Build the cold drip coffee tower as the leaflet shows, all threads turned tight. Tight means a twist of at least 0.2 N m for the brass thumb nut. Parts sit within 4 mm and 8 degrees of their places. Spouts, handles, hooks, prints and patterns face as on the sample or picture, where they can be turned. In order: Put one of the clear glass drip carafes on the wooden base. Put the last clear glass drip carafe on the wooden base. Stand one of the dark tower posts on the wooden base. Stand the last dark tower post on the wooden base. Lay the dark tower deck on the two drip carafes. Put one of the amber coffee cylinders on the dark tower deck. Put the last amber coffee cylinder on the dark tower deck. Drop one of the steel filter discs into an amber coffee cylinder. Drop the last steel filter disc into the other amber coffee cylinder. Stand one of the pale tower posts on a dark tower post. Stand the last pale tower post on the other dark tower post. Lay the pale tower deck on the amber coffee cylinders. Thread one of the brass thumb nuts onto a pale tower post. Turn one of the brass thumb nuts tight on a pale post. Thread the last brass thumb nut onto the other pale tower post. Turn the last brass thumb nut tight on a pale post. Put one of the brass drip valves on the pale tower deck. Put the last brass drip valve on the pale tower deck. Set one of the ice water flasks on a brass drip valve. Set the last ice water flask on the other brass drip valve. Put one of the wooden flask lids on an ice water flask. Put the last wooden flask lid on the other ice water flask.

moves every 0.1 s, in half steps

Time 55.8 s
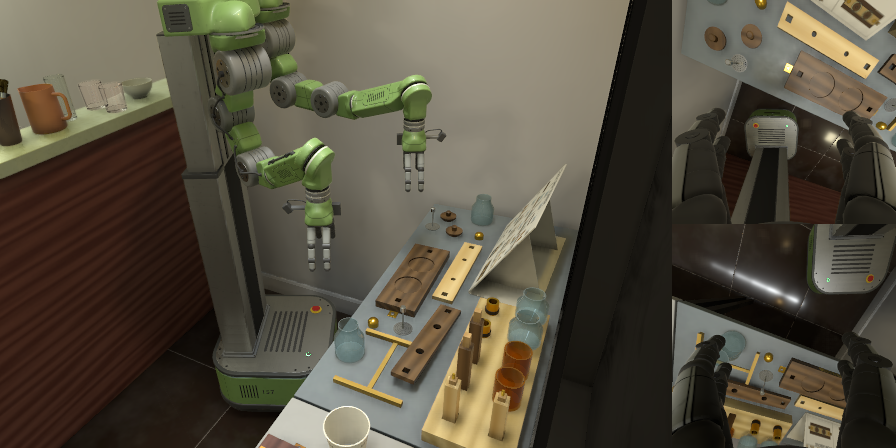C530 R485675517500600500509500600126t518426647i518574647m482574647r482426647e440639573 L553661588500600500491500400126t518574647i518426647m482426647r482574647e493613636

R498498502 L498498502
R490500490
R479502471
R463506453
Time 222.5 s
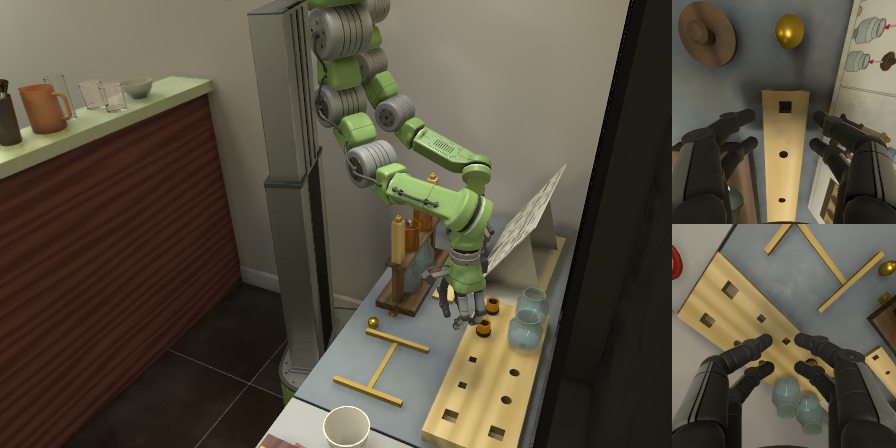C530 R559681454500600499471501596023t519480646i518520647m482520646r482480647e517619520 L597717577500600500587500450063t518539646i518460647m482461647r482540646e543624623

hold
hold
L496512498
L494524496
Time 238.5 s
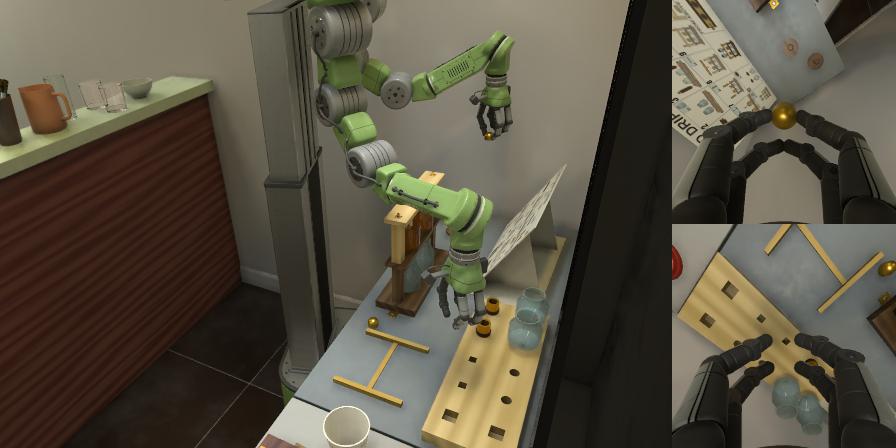C530 R559681454500600499471501596023t519480646i518520647m482520646r482480647e517619520 L618641614507600503461500592023t518519646i518480647m482494642r482506642e546609633

hold
hold
B499499500
B496494502
B491485505
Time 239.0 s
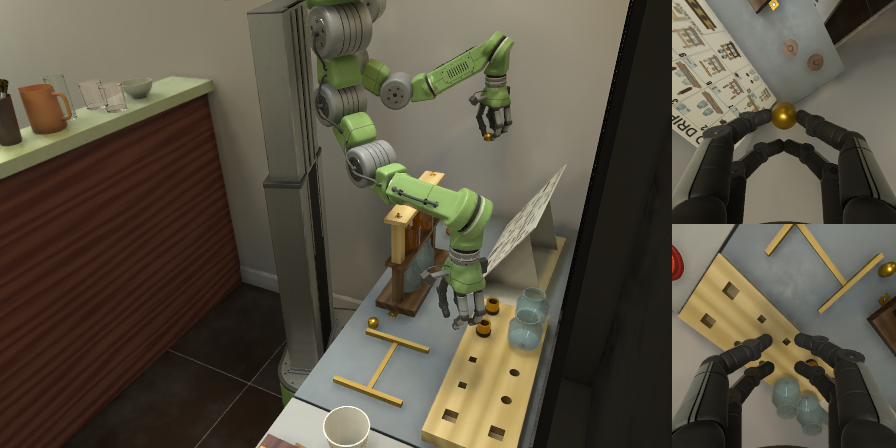C530 R558680453500600499470501595023t519480646i518520647m482520646r482480647e517619519 L617641614506600503461500592023t518519646i518480647m482494642r482506642e545609632

B485475509
B479465512
B474456515
B471450517
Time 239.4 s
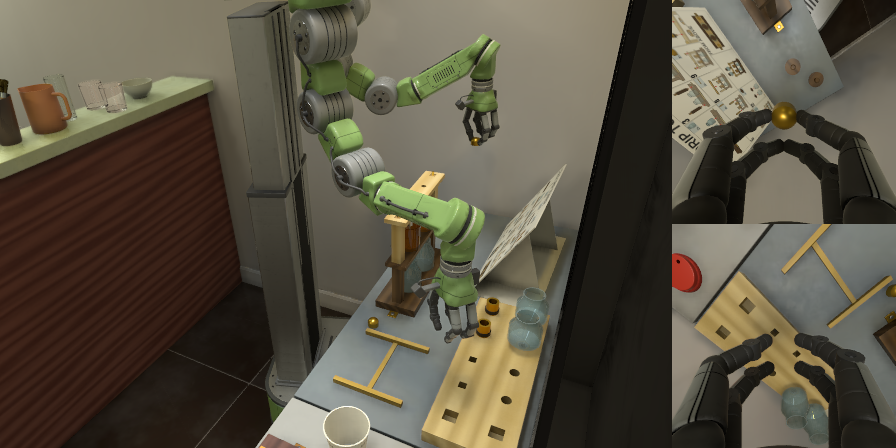C530 R551680442500600499467501594023t519480646i518520647m482520646r482480647e508619508 L603641605506600503457500590023t518519646i518480647m482494642r482506642e532609622

B468446518
B467445519
B467445519
B469447518
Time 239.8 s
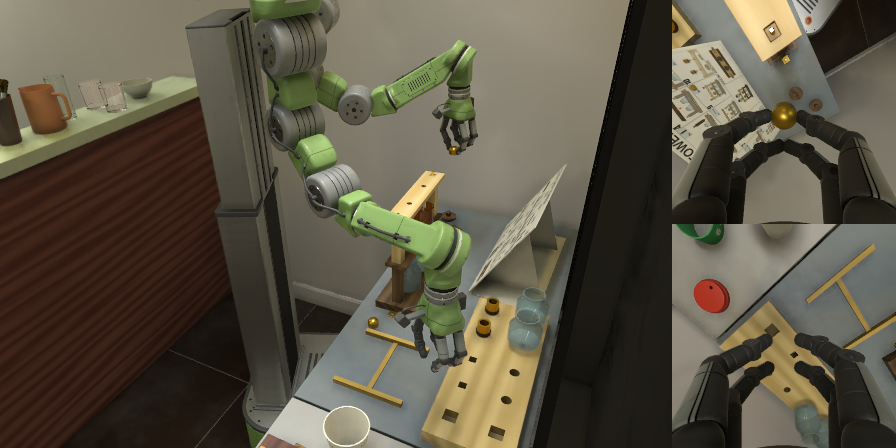C530 R541681424500600500461500592023t519480646i518520647m482520646r482480647e495619488 L584641589506600504452500588023t518519646i518480647m482494642r482506642e513609603

B472452517
B475458515
B479466512
B484474509
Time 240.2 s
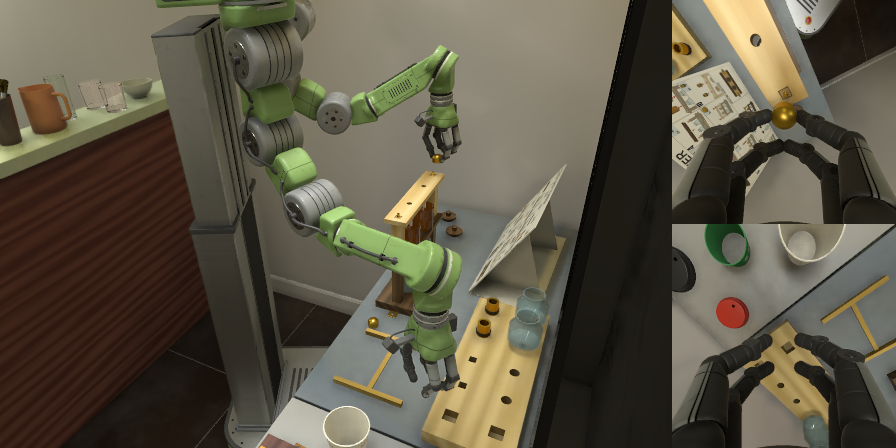C530 R535681412500600500458500591023t519480646i518520647m482520646r482480647e485619472 L571641579506600504449500586023t518519646i518480647m482494642r482506642e498609588

B491485505
hold
hold
hold
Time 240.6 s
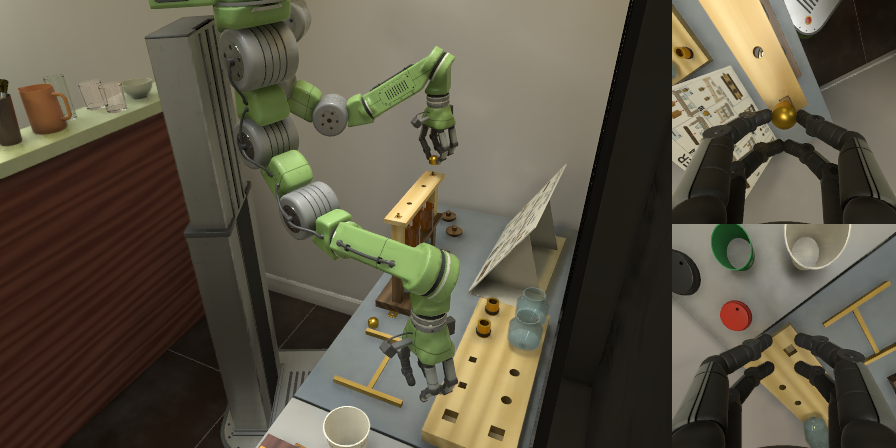C530 R533680409500600499457501590023t519480646i518520647m482520646r482480647e483619469 L569641577506600504448500585023t518519646i518480647m482494642r482506642e495609585

hold
hold
hold
hold
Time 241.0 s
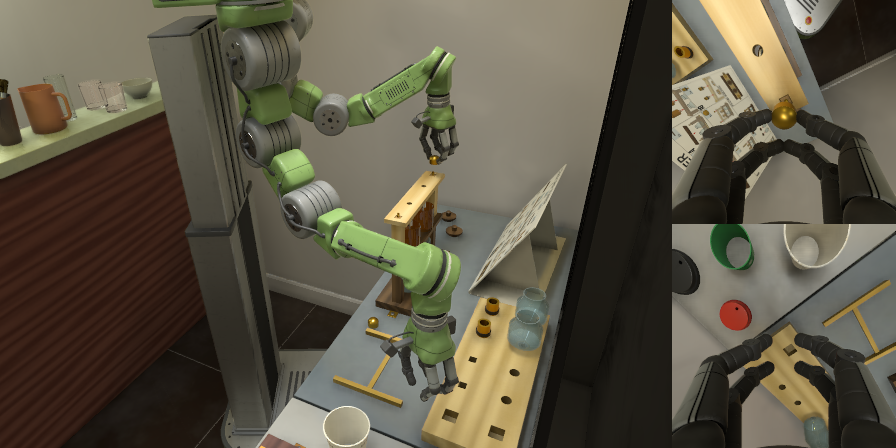C530 R534681409500600500457501590023t519480646i518520647m482520646r482480647e483619469 L569641577506600504448500585023t518519646i518480647m482494642r482506642e495609585

hold
hold
hold
L498510508
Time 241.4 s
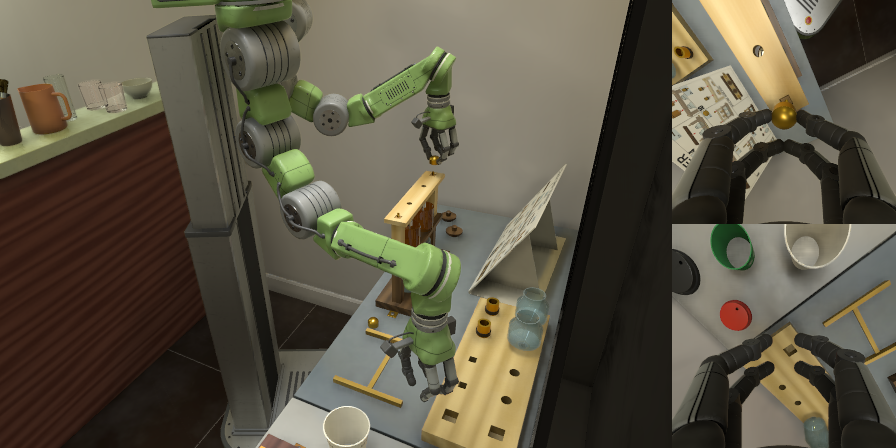C530 R534681410500600499457501590023t519480646i518520647m482520646r482480647e483619468 L569641577506600504448500585023t518519646i518480647m482494642r482506642e495609585

L494520510e492510504
L494520508e490506502
L496516504e494504502
L498508502e498502500
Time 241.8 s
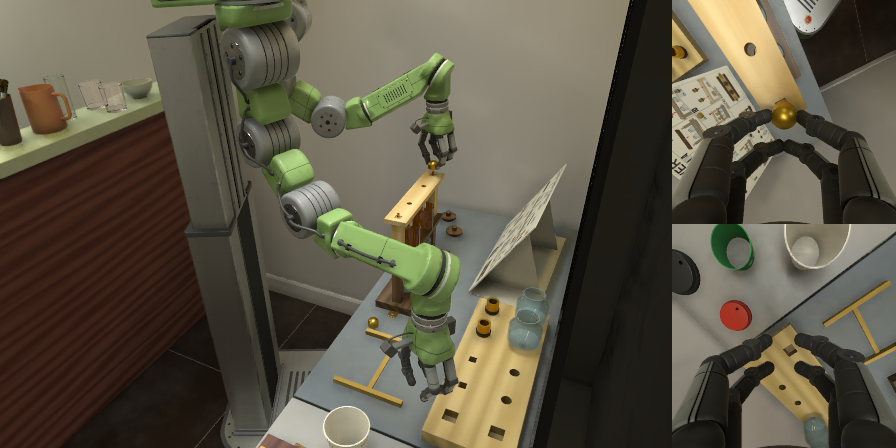C530 R534681409500600500457501590023t519480646i518520647m482520646r482480647e483618468 L568646578506600504448500585023t518519646i518480647m482494642r482506642e493611585

hold
hold
L498500502
hold
L496502500
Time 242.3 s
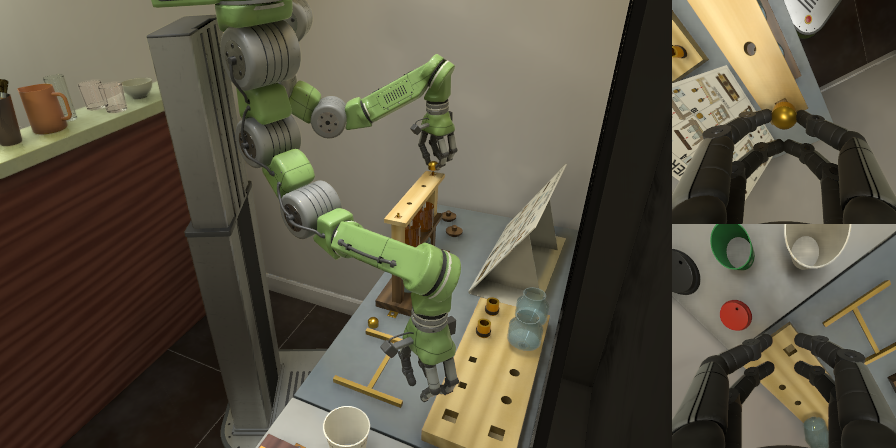C530 R534681409500600499457501590023t519480646i518520647m482520646r482480647e483618468 L569646578506600504448500585023t518519646i518480647m482494642r482506642e493611585

L496506498
L496510498
L498510500
L498508500
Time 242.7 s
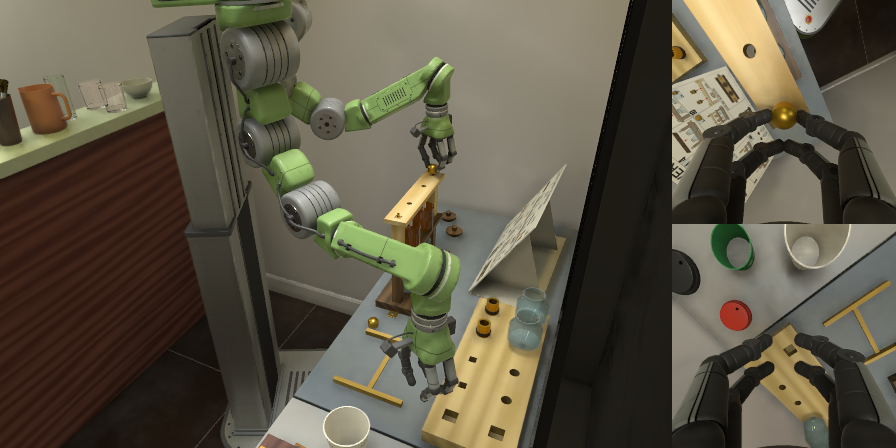C530 R534681409500600499457501590023t519480646i518520647m482520646r482480647e483618468 L568648577506600504448500585023t518519646i518480647m482494642r482506642e493612585

L498506502
L498506502
L498506502
L498506502
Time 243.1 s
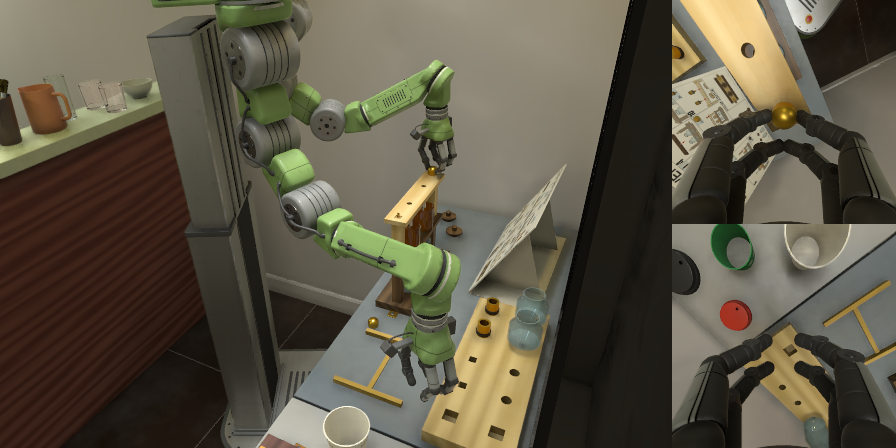C530 R534681409500600499457501590023t519480646i518520647m482520646r482480647e483618468 L568649577506600504448500585023t518519646i518480647m482494642r482506642e492613585

L498504502
hold
hold
L500502496500548500500
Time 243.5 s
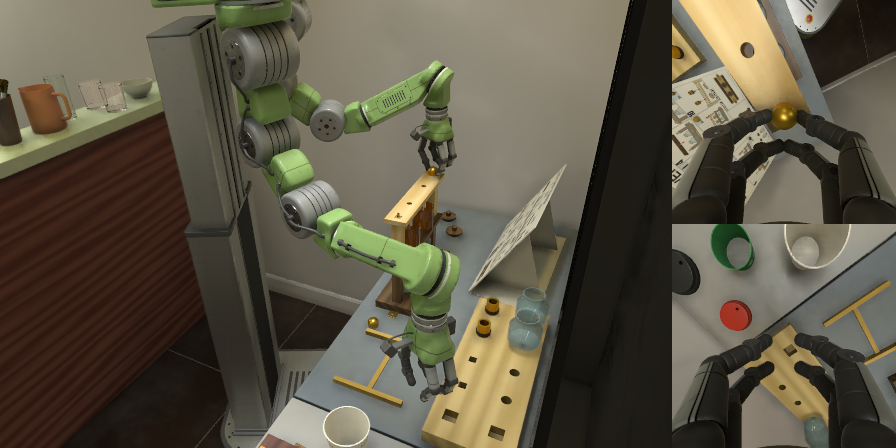C530 R534681409500600499457501590023t519480646i518520647m482520646r482480647e483618468 L568650577506600503452500587023t518519646i518480647m482494642r482506642e493613585

L502502488500596500500
L500502486500616500500
L496502486500616500500
L492502488500616500500
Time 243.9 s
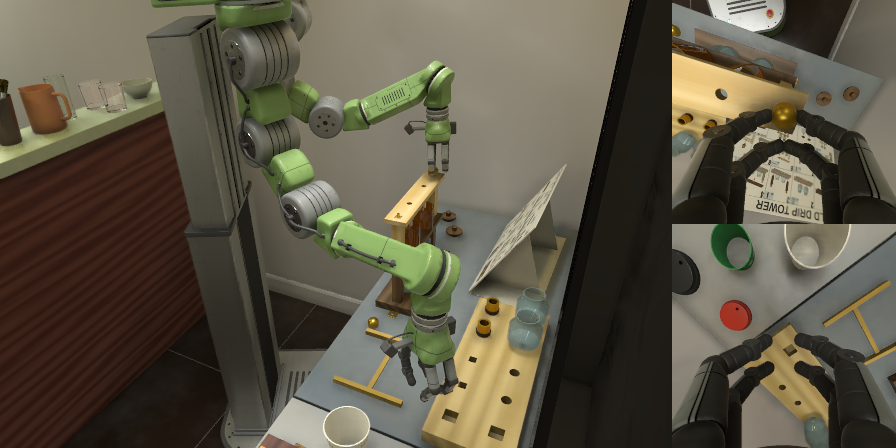C530 R534681409500600499457501590023t519480646i518520647m482520646r482480647e483618468 L569650574507600498533500594023t518519646i518480647m482494642r482506642e492611585

L488502488500616500500
L486502490500616500500
L484502492498616500500
L482502496498616500500
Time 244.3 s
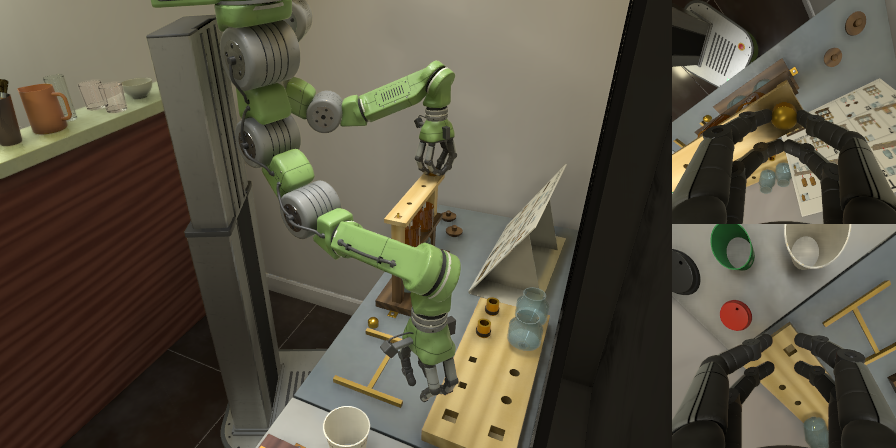C530 R534681409500600499457501590023t519480646i518520647m482520646r482480647e483618468 L566650571502600493593500536023t518519646i518480647m482494642r482506642e491607585

L482502500500616500500
Re500502500 L482502502500616500500e494468500
L482502506500616500500
L482502510500614500500
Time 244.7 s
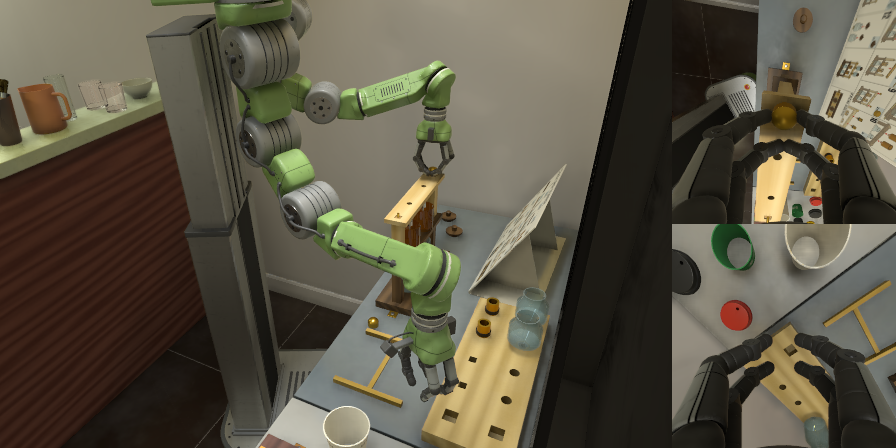C530 R534680409500600499457501590023t519480646i518520647m482520646r482480647e483619468 L563650571497600494592500462023t518519646i518480647m482494642r482506642e490600586

L484502512500614500500e498494500
L488502514500616500500e502504500
L490502516500616500500e502502500
L494502518500616502500e502498500
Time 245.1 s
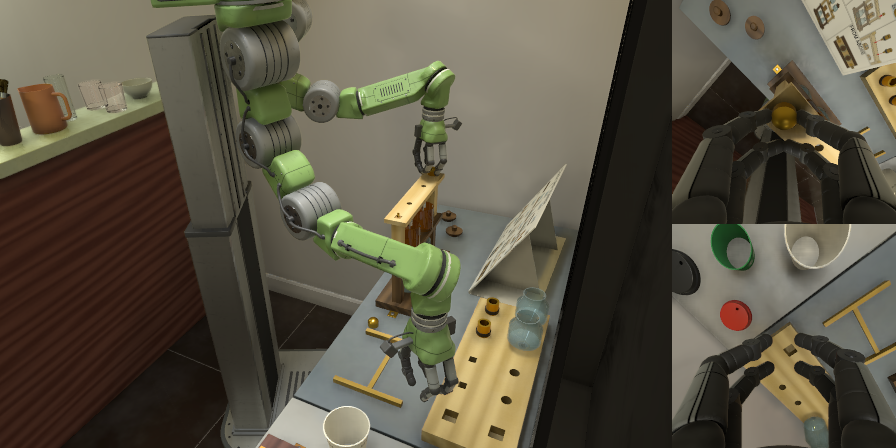C530 R534681409500600499457501590023t519480646i518520647m482520646r482480647e483619468 L561650574494600499521500402023t518519646i518480647m482494642r482506642e489599586

L496502518500606502500
L498502512500568500500
hold
hold
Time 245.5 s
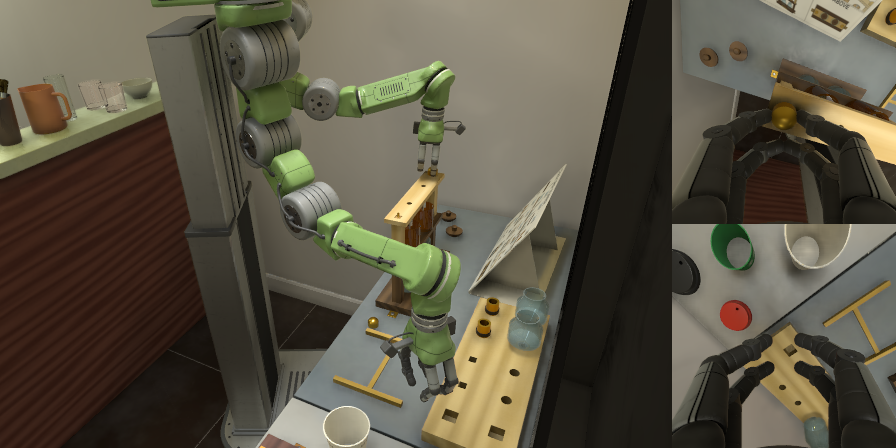C530 R534681409500600499457501590023t519480646i518520647m482520646r482480647e483619468 L561650576494600502480500402023t518519646i518480647m482494642r482506642e489598586

R498498502 L496502502
hold
Lt500489496i500516494m500504498r500496498
Lt500496499i500506499m500501500r500498500
L496500502t500501500i500499500m500499500r500501500
Lt500501500i500499500m500499500r500501500
L498500500500492502500t500502500i500499500m500498500r500502500
L498498494500452500500t500502500i500498500m500498500r500503500
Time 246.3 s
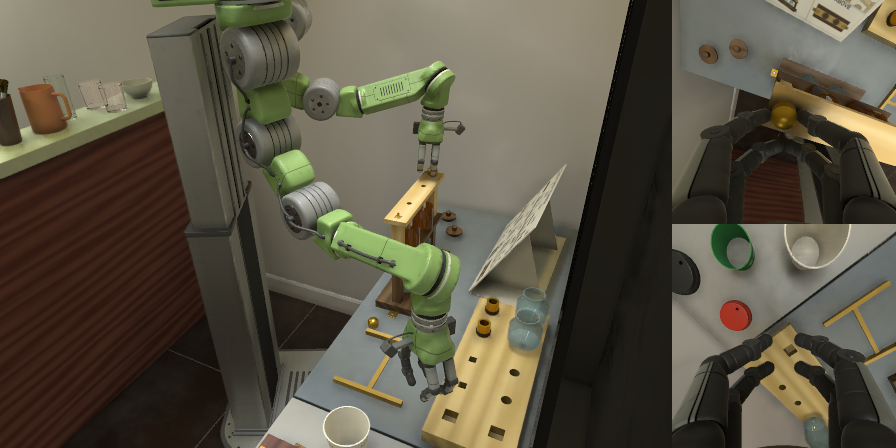C530 R534681409500600499457501590023t519480646i518520647m482520646r482480647e483619468 L560650576493600501487500401028t518521647i518478647m482492642r482508642e489598586

L498494490500410500500t500505500i500496500m500492501r500508501
L500494486500390500500t500503500m500488503r500511503
L504498486500386500500i500499500m500488504r500511504
Re500498500 L508498488500386500500m500490503r500509503e510538498
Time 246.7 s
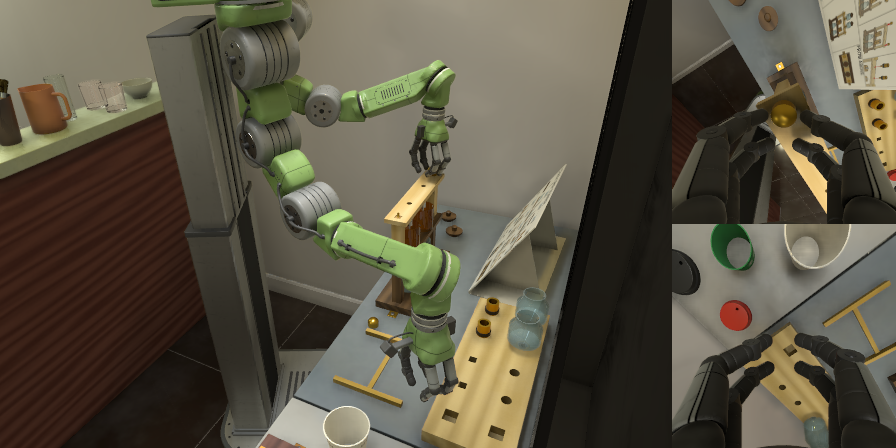C530 R534681409500600499457501590023t519480646i518520647m482520646r482480647e483619468 L561649572494600496563501422034t518525647i518475647m482480646r482520645e490603585

Re500496500 L510498492500388500500e510534500
Re500496500 L512500494500386500500r500504501e508526500
L514500496500386500500
Re500498500 L514498500500386500500e504518500
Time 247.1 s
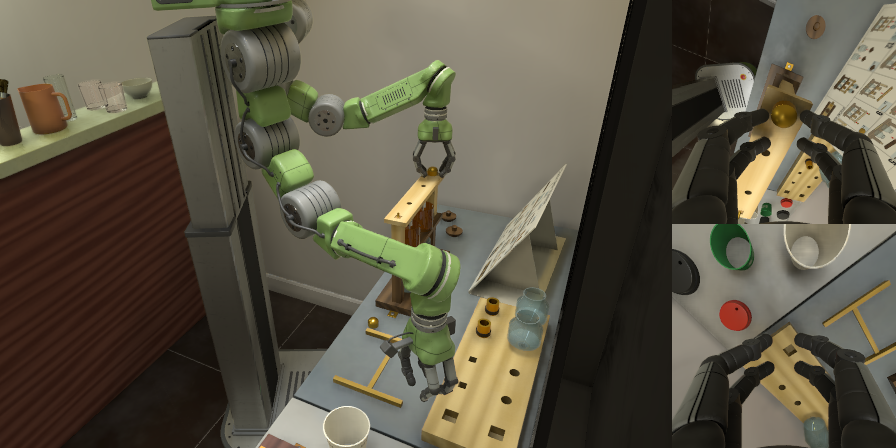C530 R534681410500600500457500590023t519480646i518520647m482520646r482480647e483618469 L565649571499600493600501496034t518525647i518475647m482477646r482524647e492609585

L512498502500394498500m500499500
L506500502500434498500
L502500502500476500500
hold
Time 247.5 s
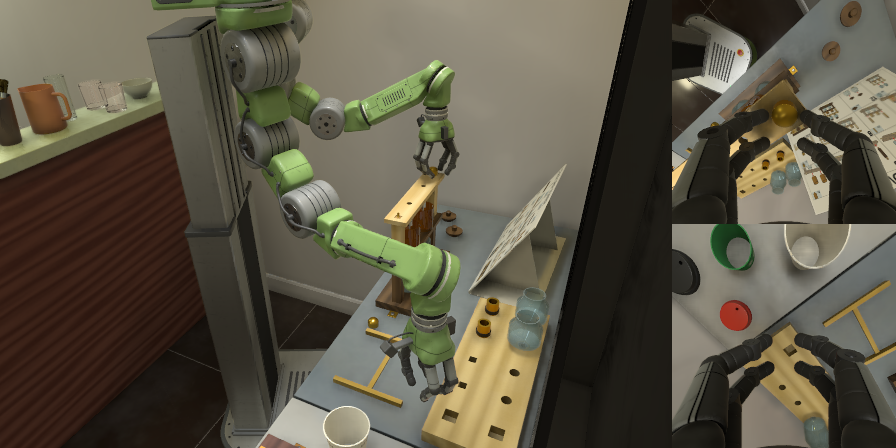C530 R534681409500600499457501590023t519480646i518520647m482520646r482480647e483618468 L566649571502600494593500536034t518525647i518475647m482476646r482524647e492612585

hold
L504498506500458500500
L508498508500414500500
L510498512500398498500e500508500
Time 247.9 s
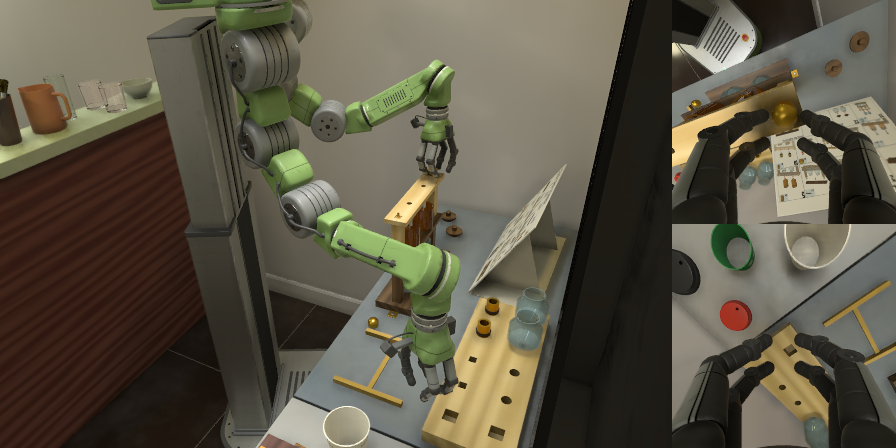C530 R534681409500600499457501590023t519480646i518520647m482520646r482480647e483618468 L568649572505600495571500570034t518525647i518475647m482476646r482524647e493614585

L508500514500396500500
L504500514498396500500
L502500516500394500500e502508500
Re500504500 L500498518500394500500e500496500
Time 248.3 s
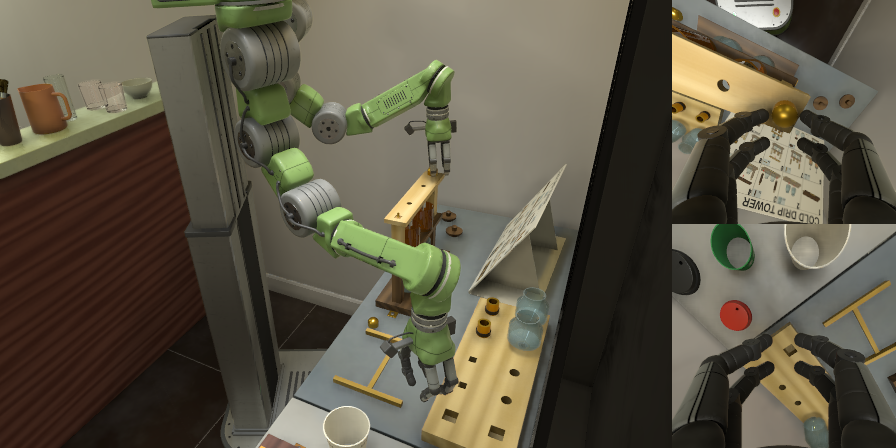C530 R534681409500600499457501590023t519480646i518520647m482520646r482480647e483618468 L569649575507600500501500600034t518525647i518475647m482476646r482524647e494615585

L496498516500396500500e498494500
L492500516500396500500e498498500
L492500514500396500500e500494500
L490500514500396500500
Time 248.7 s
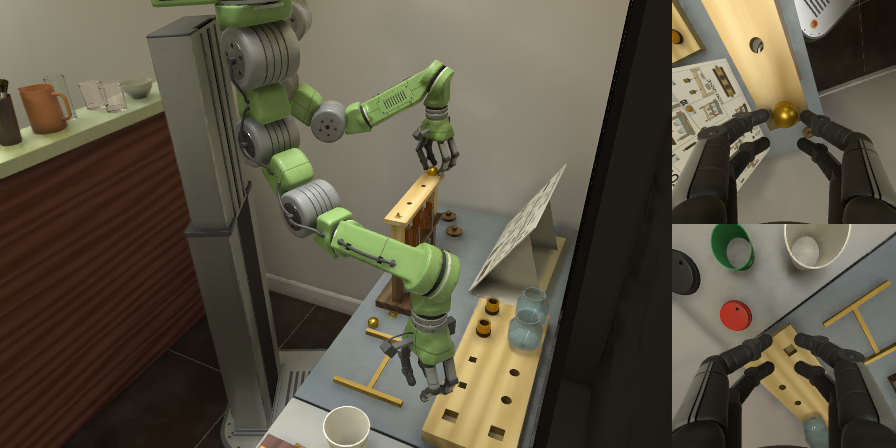C530 R534680409500600499457501590023t519480646i518520647m482520646r482480647e483618468 L568649578505600505430500571034t518525647i518475647m482476646r482524647e493614585

L486498512500394500500
L484500508500396500500
L484500506500396500500
L484502502500396500500
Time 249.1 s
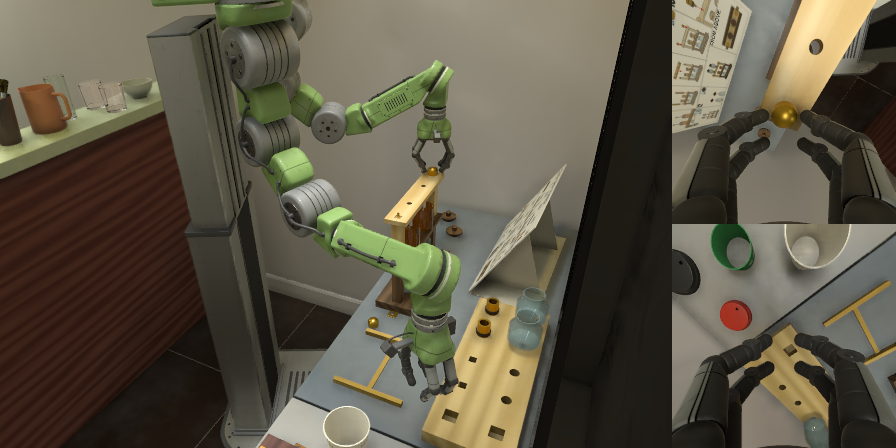C530 R534681409500600499457501590023t519480646i518520647m482520646r482480647e483618468 L565650580500600507400500500034t518525647i518475647m482476646r482524647e493615585

L484502500500404500500
L488500500500440500500
L494500502500478500500
hold
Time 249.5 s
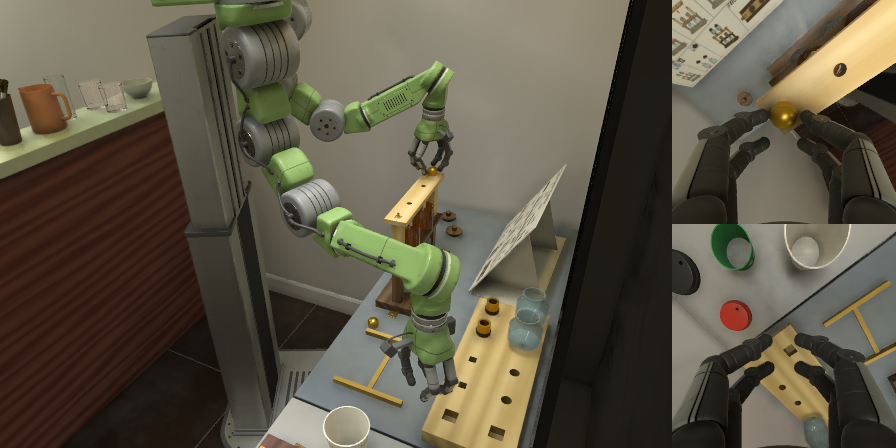C530 R534681409500600499457501590023t519480646i518520647m482520646r482480647e483618468 L563650579497600507407500464034t518525647i518475647m482476646r482524647e492613585

hold
L500498502t500497500i500504500m500502500r500497500
L498496502t500495500i500506500m500504500r500495500
Lt500495500i500506500m500504500r500495500
Lt500495500i500505500m500504501r500495500
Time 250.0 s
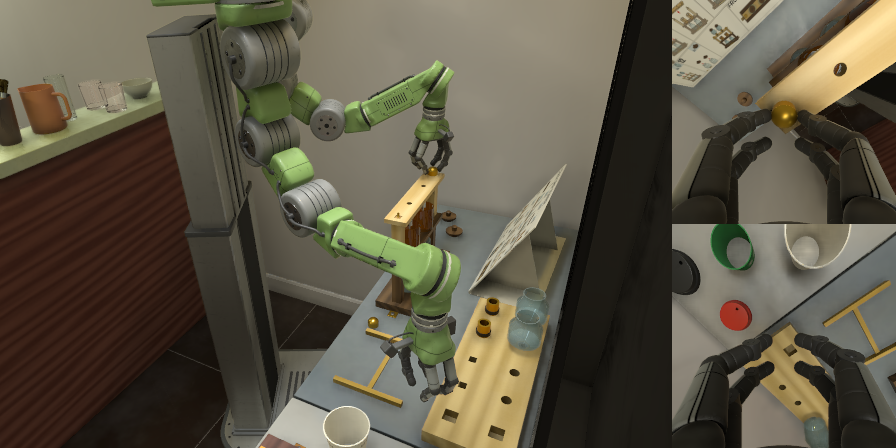C530 R534681409500600499457501590023t519480646i518520647m482520646r482480647e483618468 L563650579497600507407500464026t518521647i518479647m482479646r482521647e492613585

Lt500500499i500501499m500504500
Lt500497499i500506498m500503499r500496499
Lt500493498i500512496m500507497r500492497
Lt500491497i500514495m500508496r500491496
